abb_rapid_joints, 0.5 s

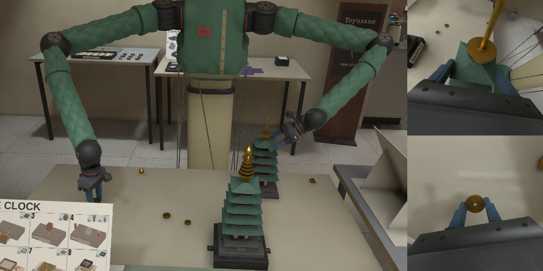R joints 78 51 -115 85 84 -55 -35, 780 -429 92, 0 0 -100, 95 -30 0, 40. L joints 67 73 -105 119 131 -34 -88, 535 256 237, -2 -81 -58, -100 3 0, 92. Torso joints 840. Base. Camera 1816 -12 889, -90 -1 -44, -2 100 3
T_ROB_R: MoveAbsJ [77.6,51.2,-114.9,84.5,83.7,-54.6,-35.2], vmax, fine, tool0;
T_ROB_R: g_MoveTo 40.2;
T_ROB_L: MoveAbsJ [67.3,73.4,-104.6,118.9,130.6,-33.5,-87.7], vmax, fine, tool0;
T_ROB_L: g_MoveTo 91.9;
Set_torso [840.2];
Set_base [0.0,0.0,0.0];

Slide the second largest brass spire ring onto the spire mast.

T_ROB_R: MoveAbsJ [81.8,49.1,-114.7,99.2,78.3,-60.5,-18.0], vmax, fine, tool0;
T_ROB_R: g_MoveTo 32.0;
T_ROB_L: MoveAbsJ [67.2,73.3,-104.6,118.7,130.8,-33.6,-87.8], vmax, fine, tool0;
T_ROB_L: g_MoveTo 86.9;
Set_torso [841.7];
